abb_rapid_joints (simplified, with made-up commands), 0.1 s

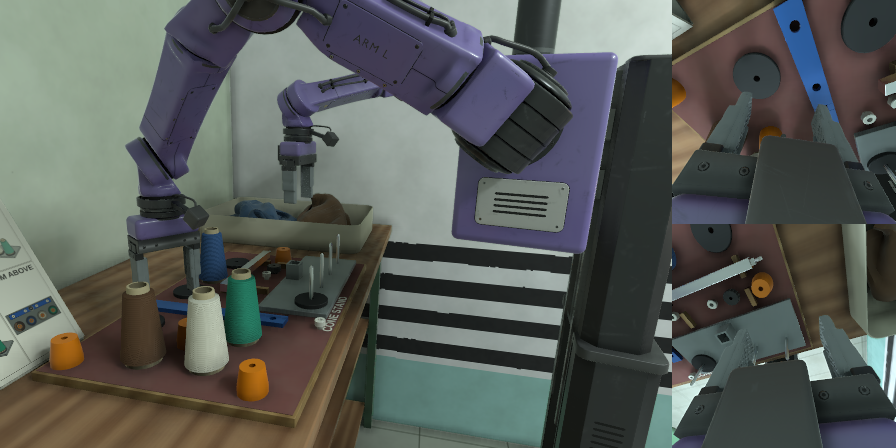R joints 116 30 63 96 -41 -91 83, 510 -107 174, -1 -1 -100, 2 -100 0, 76. L joints 125 27 23 89 -30 -59 16, 549 270 73, -1 0 -100, -42 -91 1, 69. Torso joints 736. Base. Camera 62 762 341, 37 -90 -23, -92 -38 3
T_ROB_R: MoveAbsJ [116.0,29.9,63.0,95.6,-41.0,-90.8,83.1], v10, fine, tool0;
T_ROB_R: g_MoveTo 76.0;
T_ROB_L: MoveAbsJ [125.4,27.3,22.6,89.3,-30.5,-59.0,16.4], v10, fine, tool0;
T_ROB_L: g_MoveTo 69.3;
Set_torso [736.1];
Set_base [0.0,0.0,0.0];

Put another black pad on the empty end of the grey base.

T_ROB_R: MoveAbsJ [107.5,19.7,64.1,80.8,-44.1,-88.1,78.8], v600, fine, tool0;
T_ROB_L: MoveAbsJ [121.5,28.4,24.5,81.4,-29.3,-62.5,10.4], v400, fine, tool0;
